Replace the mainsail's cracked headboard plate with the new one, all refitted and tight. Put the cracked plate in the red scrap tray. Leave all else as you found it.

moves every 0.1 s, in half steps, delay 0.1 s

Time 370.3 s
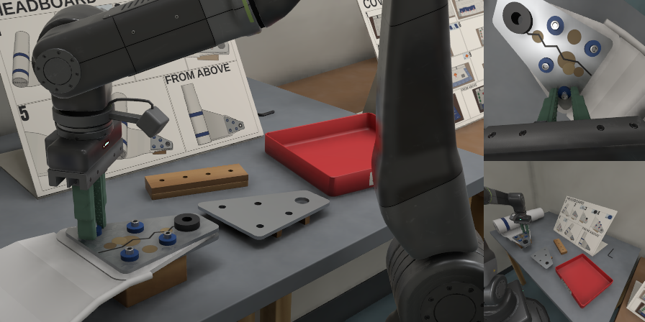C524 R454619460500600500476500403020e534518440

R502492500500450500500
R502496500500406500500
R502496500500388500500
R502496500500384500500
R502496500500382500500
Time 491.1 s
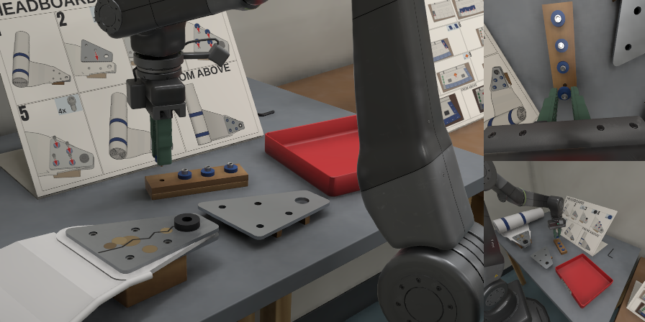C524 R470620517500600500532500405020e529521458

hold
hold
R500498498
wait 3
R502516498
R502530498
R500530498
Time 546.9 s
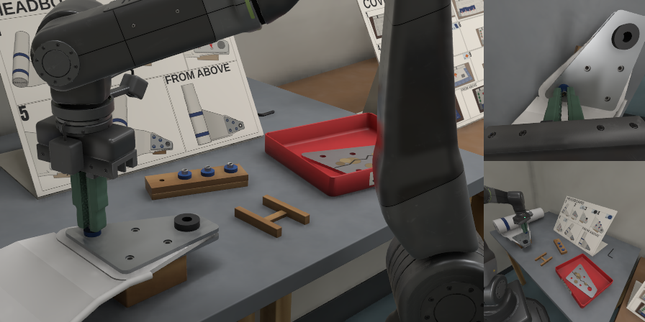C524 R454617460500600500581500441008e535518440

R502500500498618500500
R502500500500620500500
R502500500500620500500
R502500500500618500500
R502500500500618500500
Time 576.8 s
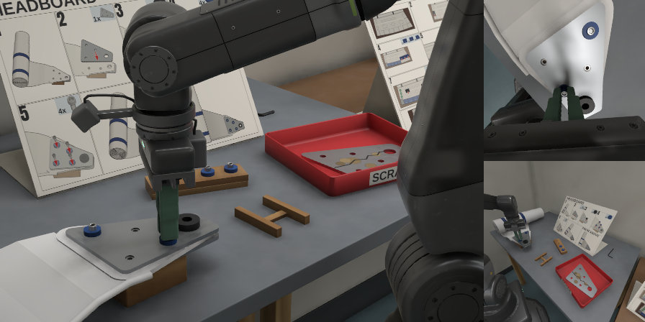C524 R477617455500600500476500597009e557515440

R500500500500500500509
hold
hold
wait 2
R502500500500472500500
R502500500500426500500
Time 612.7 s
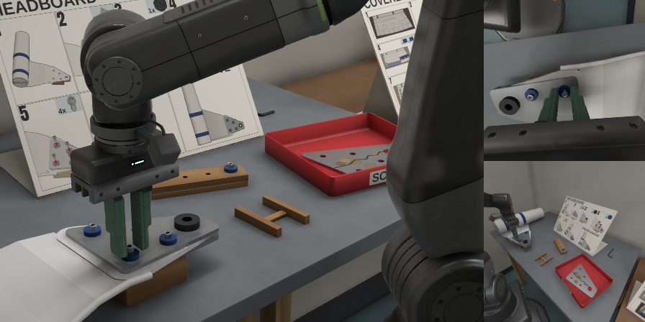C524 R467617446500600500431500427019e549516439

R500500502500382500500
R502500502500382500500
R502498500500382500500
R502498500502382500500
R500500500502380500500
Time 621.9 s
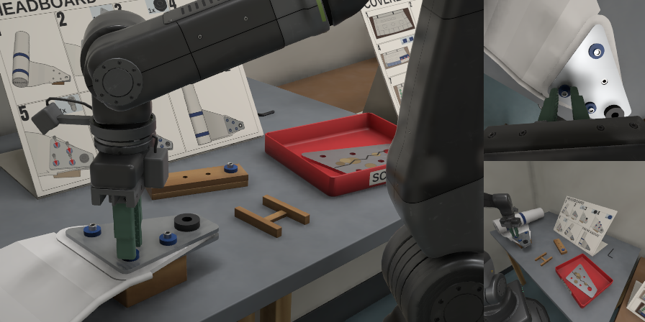C524 R467617446500600500512500599019e549516439

hold
R500500500500500500481
hold
hold
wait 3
R502498500500528500500
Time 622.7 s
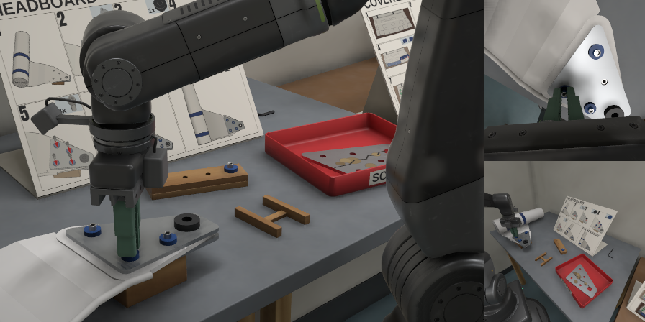C524 R467618446500600500512500599009e548516439

R502498500498574500500
R502498500498606500500
R502498500500618500500
R502498500500620500500
R502498500500618500500
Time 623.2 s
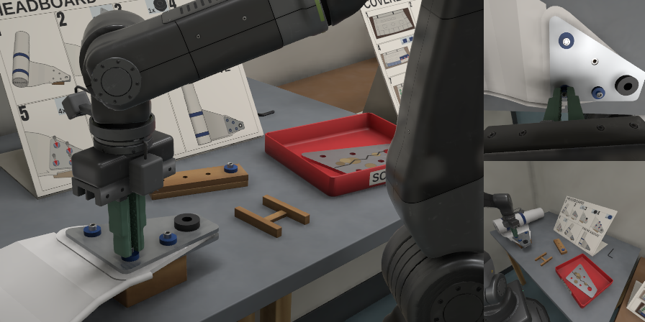C524 R467618446500600500573500568009e548516439

R502498500500618500500
R502498500500618500500
R502500500498618500500
R502500500498620500500
R502500500500620500500
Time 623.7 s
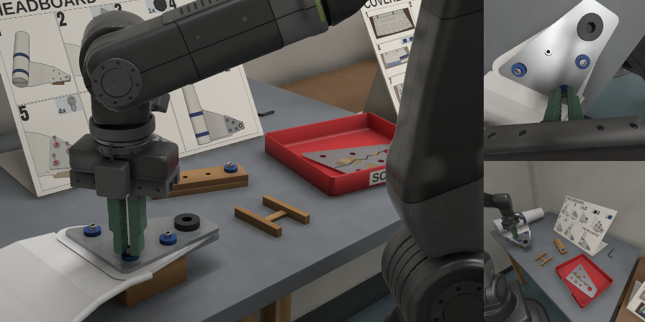C524 R467618446500600500593500464009e548516439

R502498500500618500500
R502498500500618500500
R502498500500618500500
R500498500500618500500
R500500500498620500500
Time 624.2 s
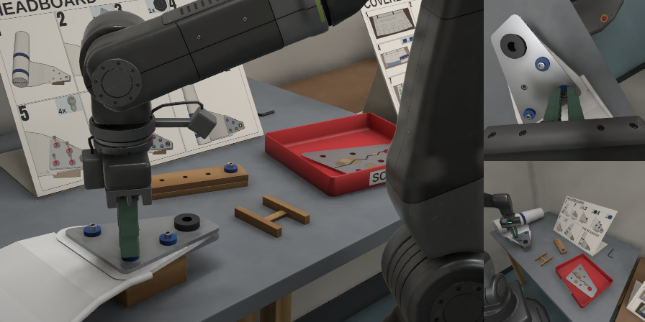C524 R467618446500600500509500400009e548516439

R502500500500620502500
R502498500500618502500
R502498500498618500500
R502498500498618500500
R502498500500618500500
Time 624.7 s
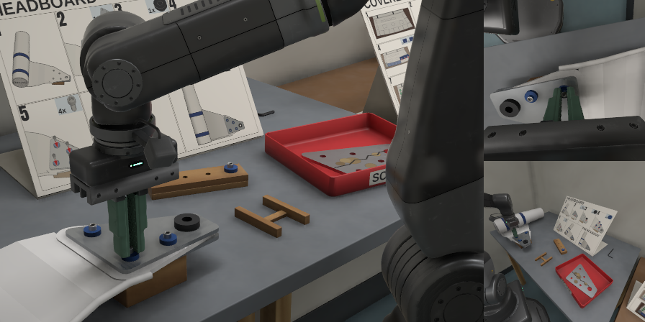C524 R467618446500600500414500448009e548516439

R502500500500620500500
R502500500500620500500
R502500500500618500500
R502500500500618500500
R502498500500618500500
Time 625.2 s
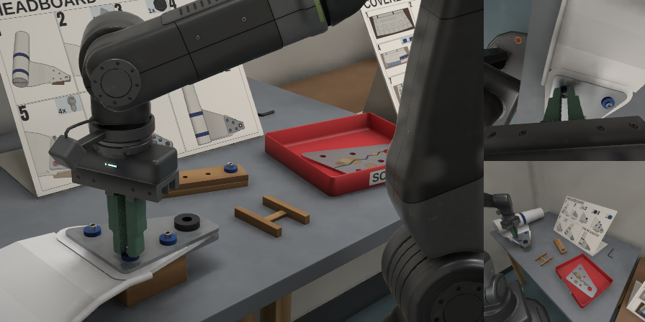C524 R467618446500600500416500554009e548516439

R502498500500592500500
R502498500500546500500
hold
hold
R502498500500498500510
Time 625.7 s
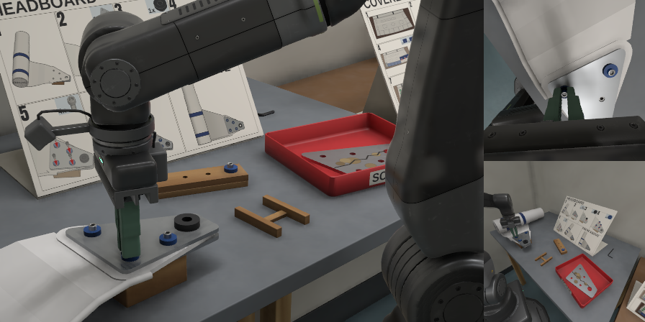C524 R467618446500600500466500594009e548516439

hold
hold
hold
hold
hold
R502500502500492502500
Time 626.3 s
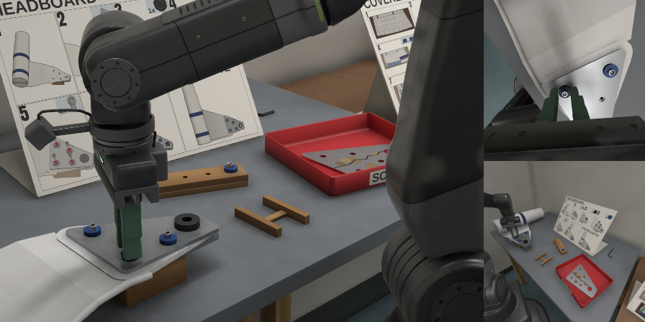C524 R467618446500600500465500594019e548516439

R502500502500452502500
R502500500500408500500
R500500500500386500500
R500500500500382500500
R500498502500382500500
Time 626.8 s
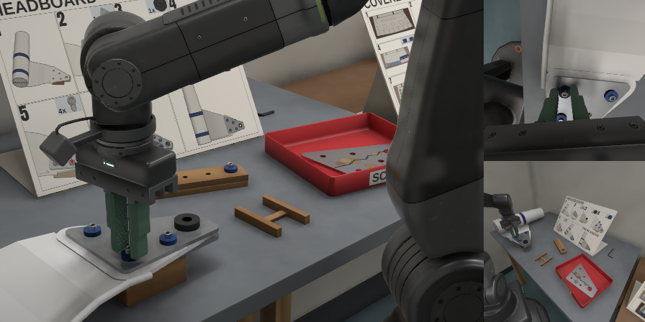C524 R467618446500600500414500550019e548516439

R502498500500382500500
R502500500500382500500
R502500500500380500500
R500500502500380500500
R500498502500382500500
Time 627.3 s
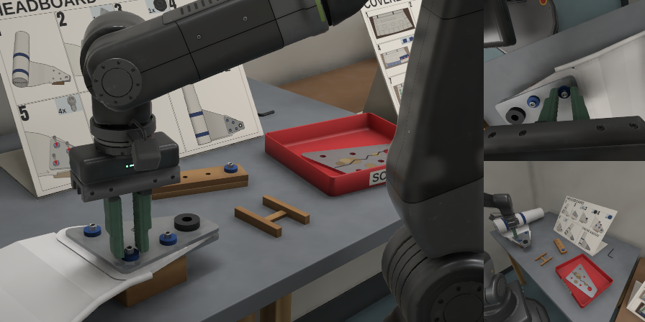C524 R467618446500600500417500444019e548516439

R502498500500382500500
R502500500502382500500
R502500500502382500500
R502500500500382500500
R502500502500382500500
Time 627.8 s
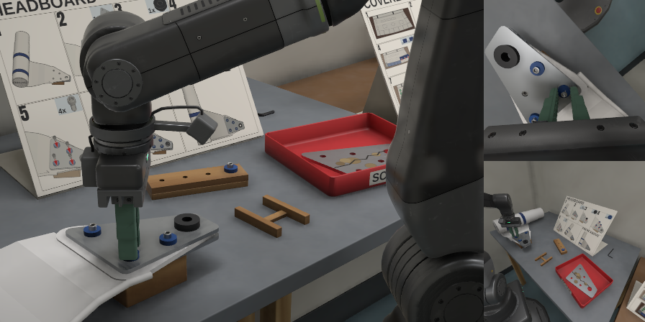C524 R467618446500600500513500401019e548516439

R500498502500382500500
R500498500500382500500
R502500500500382500500
R502500500500382500500
R502500502500382500500
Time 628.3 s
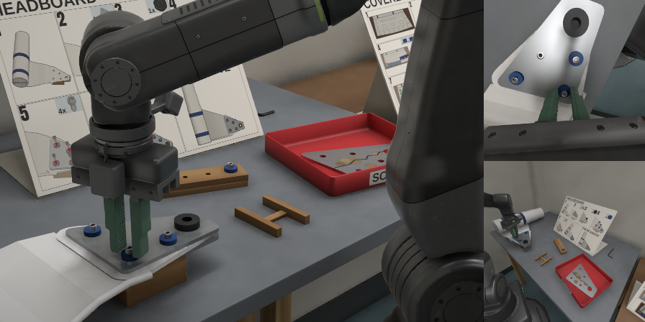C524 R467618446500600500595500467019e548516439

R502500502500382500500
R502500500500380500500
R500498500500380502500
R500498500500382502500
R502500500500382500500
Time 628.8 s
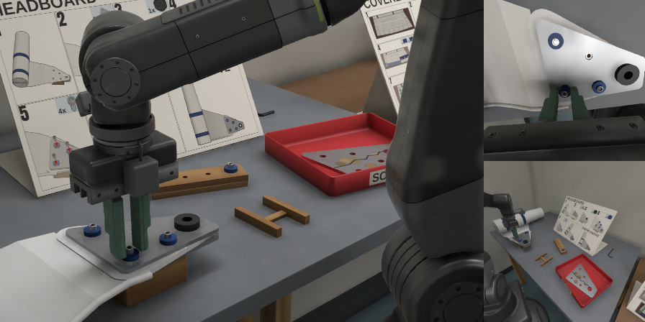C524 R467618446500600500571500571019e548516439

R502500500502390500500
R502498502500432500500
R502498502500476500500
hold
hold
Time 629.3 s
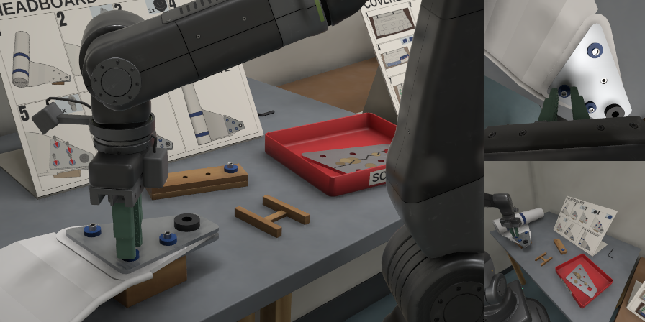C524 R467618446500600500514500599019e548516439

R500500500500500500481
hold
hold
hold
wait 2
R502500500500508500500
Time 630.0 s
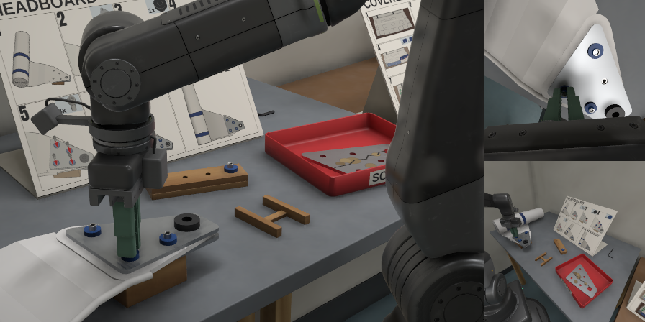C524 R467618446500600500514500599009e548516439

R502500500500550502500
R502500500500594502500
R502500500498614500500
R502500500498618500500
R502500500500618500500
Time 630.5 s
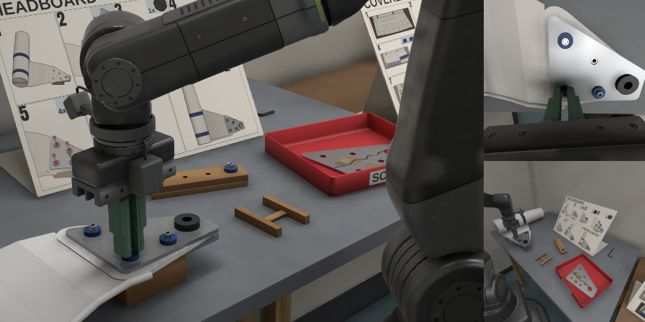C524 R467618446500600500575500567009e548516439

R502500500500618500500
R502500500498618500500
R502500500498618500500
R502500500500618500500
R502500500500618500500
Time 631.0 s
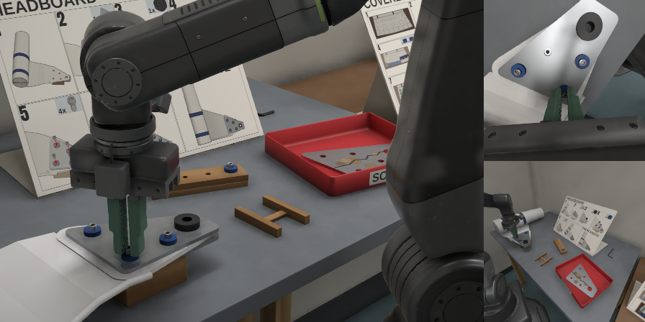C524 R467618446500600500593500463009e548516439

R502500500500618500500
R502500500498618500500
R502500500498618500500
R502500500500620500500
R502500500500620500500
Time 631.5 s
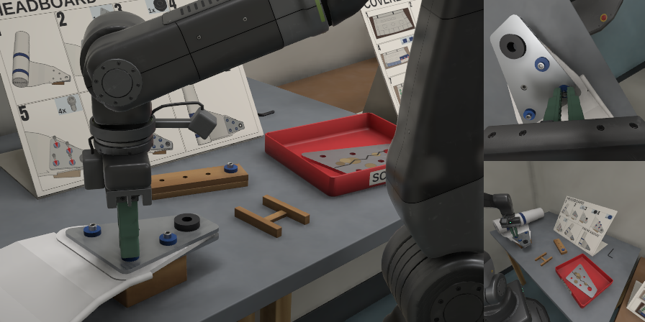C524 R467618446500600500508500400009e548516439

R502500500498618500500
R502500500498618500500
R502500500500618500500
R502500500500618500500
R502500500500618500500
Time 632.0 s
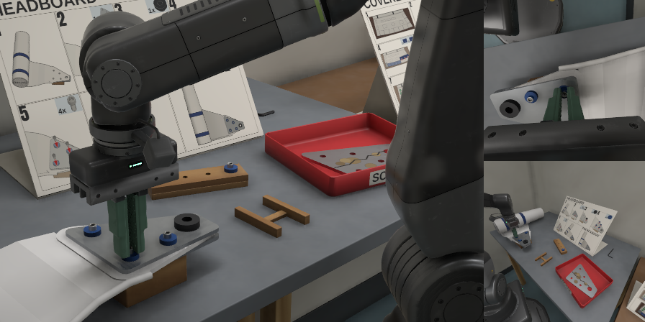C524 R467618446500600500414500449009e548516439

R502500500500618500500
R502500500500618500500
R502500500500618500500
R502500500500618502500
R502500500500618502500
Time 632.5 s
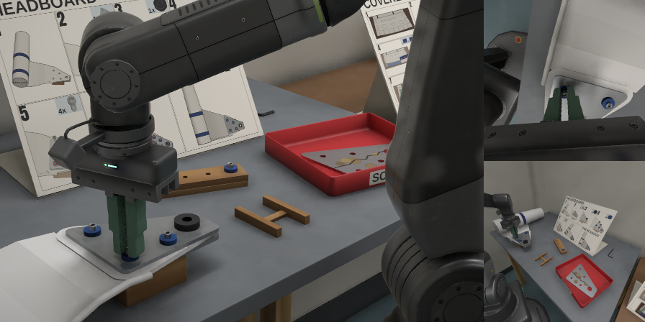C524 R467618446500600500416500554009e548516439

R502500500498610500500
R502500500498570500500
R502500500500526500500
hold
hold
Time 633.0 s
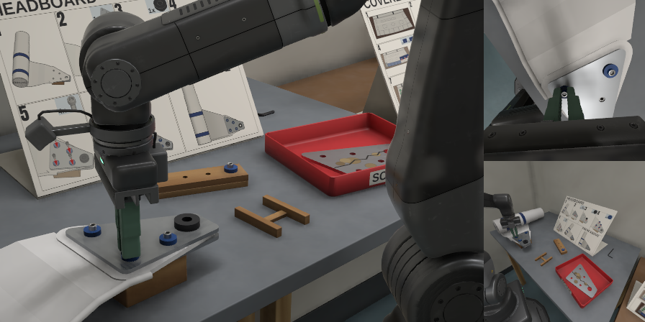C524 R467618446500600500466500594009e548516439

R502498500500500500521
hold
hold
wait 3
R502498502500498500500
R505482509500492500500
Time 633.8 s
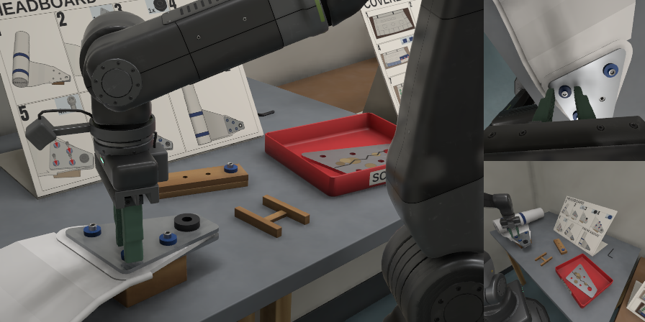C524 R467618446500600500466500594030e548516439

R507464519500480500500
R517468547500448500500
R528482573500418500500
R536490588500402500500
R537494592500396500500
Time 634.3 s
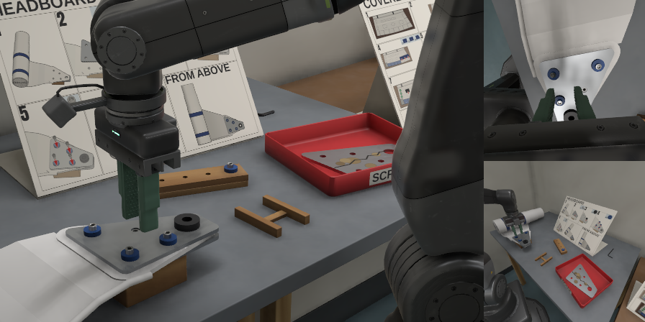C524 R470612455500600500434500575030e553515440

R535498594502394500500
R535500594502394500500
R537500594502394498500
R537498594502396498500
R535498594502396500500
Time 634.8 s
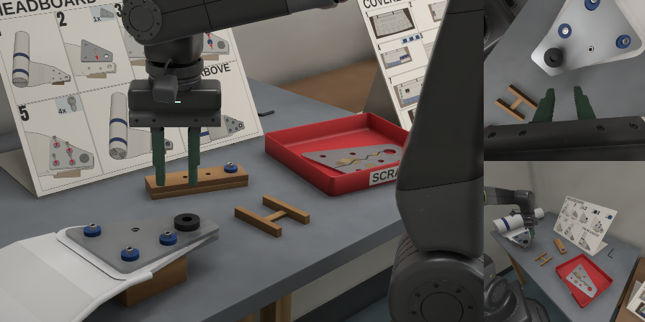C524 R479611480500600499401499486030e554515440

R535500594502394500500
R537500596502394500500
R537498596502394498500
R535500594502394498500
R535504592502396498500
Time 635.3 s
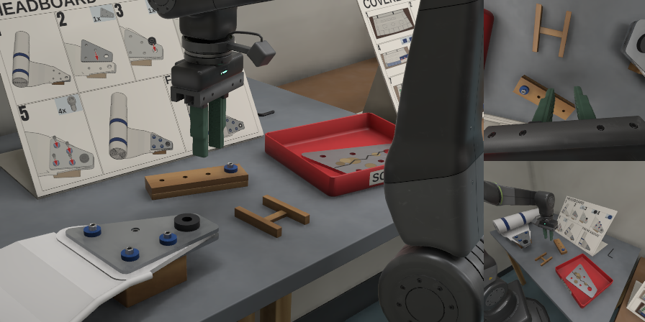C524 R488611506499600499457499410030e548516445

R532518585502406500500
R526534572502420500500
R516544543502452500500
R506542513502482498500
R502526500
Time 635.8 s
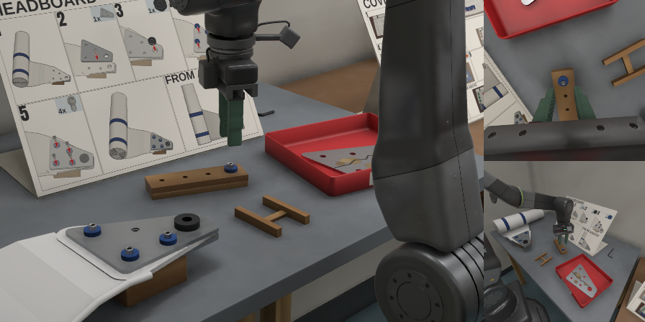C524 R495617526499600499531499405030e541518456

R500510498
hold
hold
R498518500
R498534500
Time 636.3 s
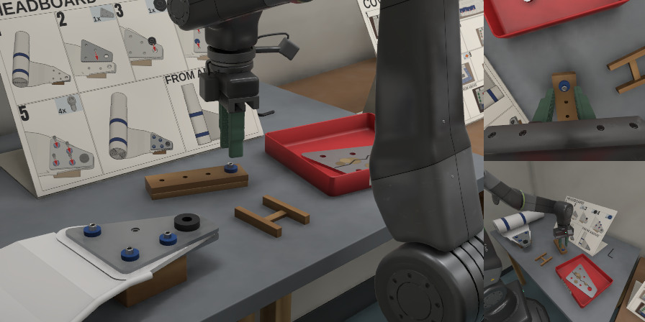C524 R496621526500600500533500405030e539518457

R498536498500500502500
R500526498
R502514498
hold
hold
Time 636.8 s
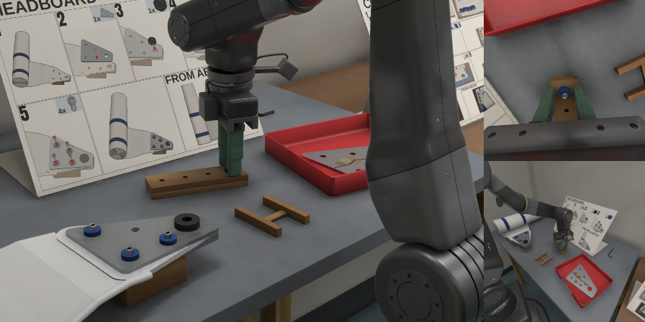C524 R495628526499600500533500405030e537519460

hold
R500498500500500500485
hold
hold
hold
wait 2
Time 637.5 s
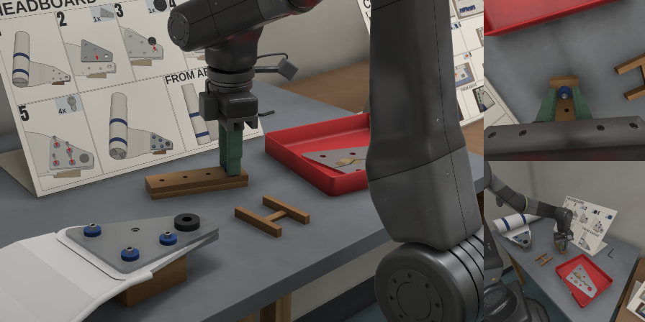C524 R495628526499600500533500405020e537519460

R502488498
R502466498500500500493
R497442492500492500504
R491424478500478500500
R480428457500452500500
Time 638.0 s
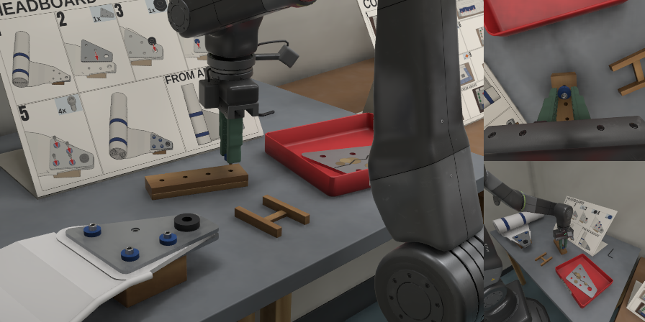C524 R495621525499600500535500406020e539518457

R470450431500422500500
R462472414500402500500
R459486409500398500500
R459492409500398500500
R459494409498396500500
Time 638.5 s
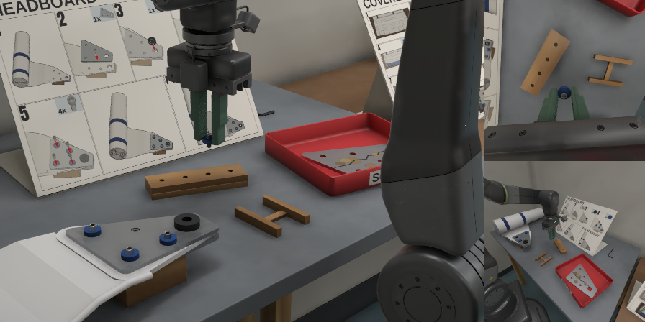C524 R487609507500600501588500453020e547516446

R459492409498396500500
R457492409498396502500
R459494409498396502500
R459494409500396500500
R458496413500400500500
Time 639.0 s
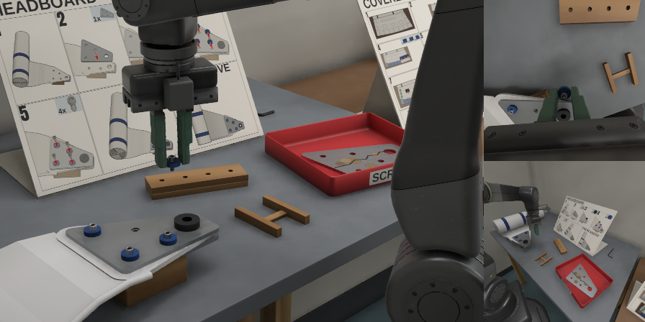C524 R476607482500600500589500547020e552515441

R461500418498406502500
R471510435498424502500
R483524461498454500500
R492526483498480500500
R497514495
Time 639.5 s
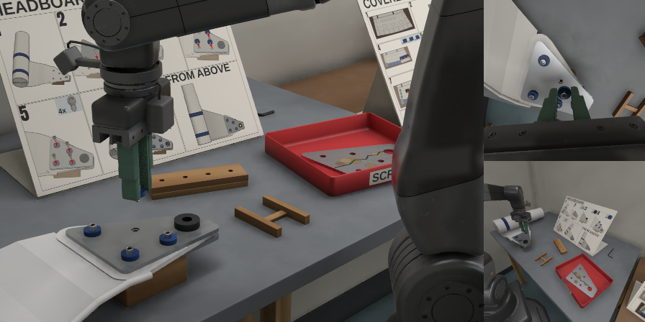C524 R467609463500600500533500594020e550516440

hold
hold
R500516502
R500530502
R500532502
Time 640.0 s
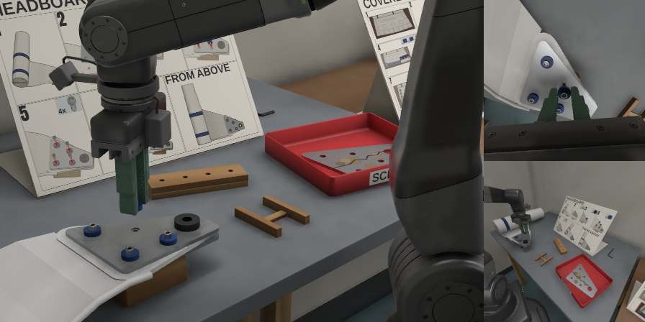C524 R466613463500600500531500595020e548516440

R502524500
R502518500
R502514500
R502508500
hold
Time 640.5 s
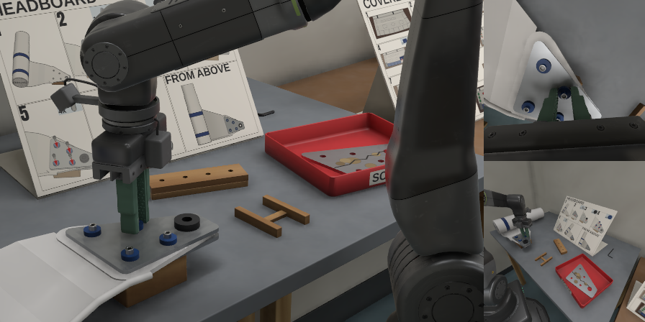C524 R467619463500600500531500595020e545516440

hold
R500500500500500500510
R500500500500500500507
hold
hold
hold
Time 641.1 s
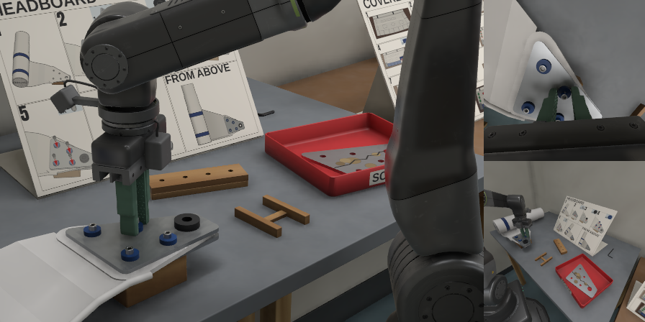C524 R466619463500600500531500595027e544516440

hold
R502498500
R502492500
R500486500
R500488500
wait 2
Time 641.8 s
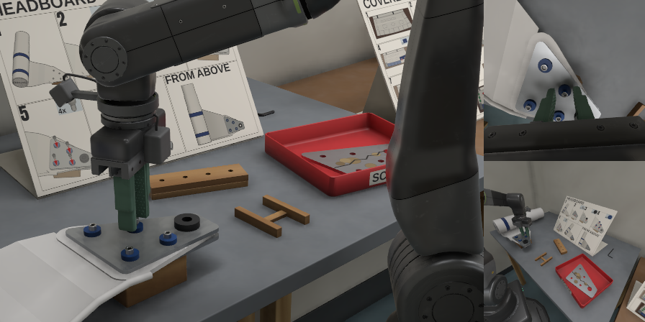C524 R466617462500600500531500595027e545516440

hold
R502500500500500500473
hold
hold
hold
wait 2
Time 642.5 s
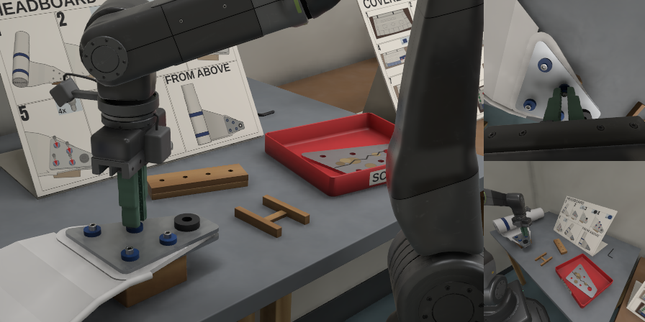C524 R466617462500600500531500595009e546516440

R502500500500526500500
R502500500500574500500
R502500500500608500500
R502500500500616500500
R500500500500618500500
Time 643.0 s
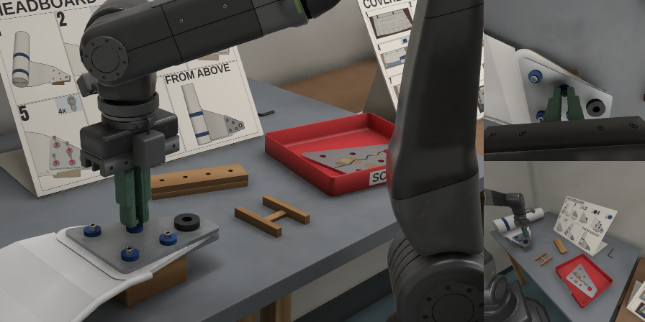C524 R466617463500600500578500562009e546516440

R500500500500618500500
R500500500500618500500
R500500500500620500500
R500500500500620500500
R500500500500618500500
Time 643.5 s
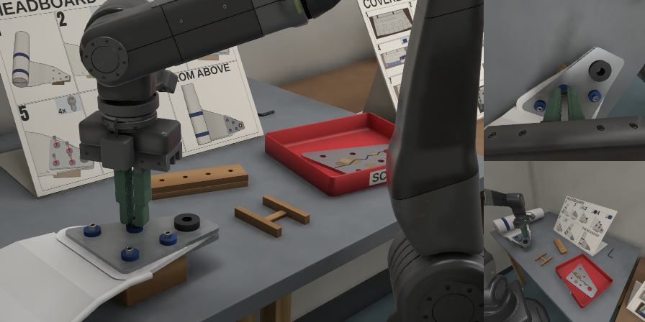C524 R466617463500600500590500457009e545516440

R500500500500618500500
R500500500500618500500
R500500500500618502500
R500500500500620502500
R500500500500620500500
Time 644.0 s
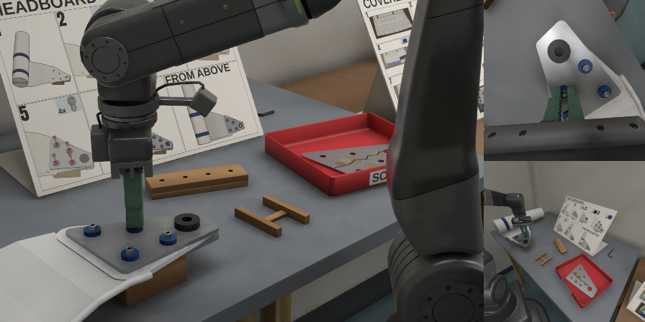C524 R466617462500600500501500400009e546516440

R500500500498618500500
R500500500500618502500
R500500500500618502500
R500500500500618500500
R500500500498620500500
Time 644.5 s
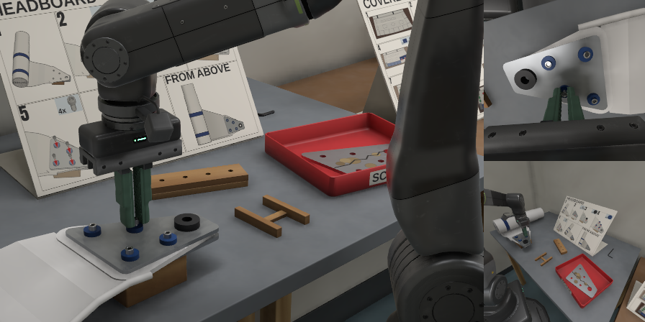C524 R466617462500600500411500455009e546516440

R500500500500620502500
R500500500500618502500
R500500500500618500500
R500500500500618500500
R500500500500618502500
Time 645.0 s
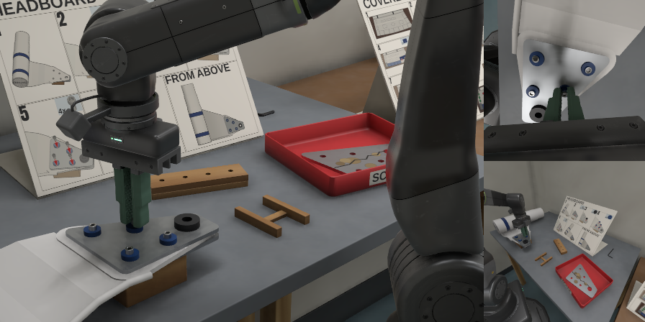C524 R466617462500600500420500560009e545516440

R500500500500620502500
R500500500500592500500
R502500500500544500500
hold
hold
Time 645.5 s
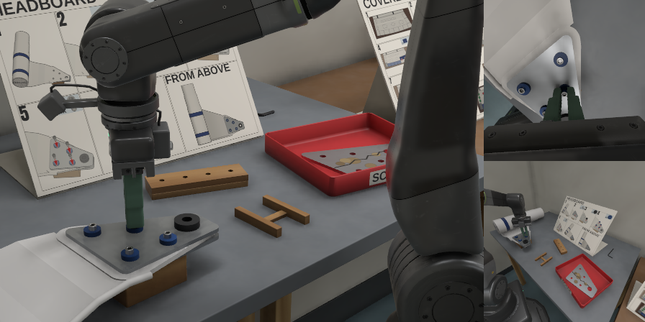C524 R466617462500600500483500599009e545516440

R500500500500500500510
R500500500500500500509
hold
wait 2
R502498500
R502498500500492500500
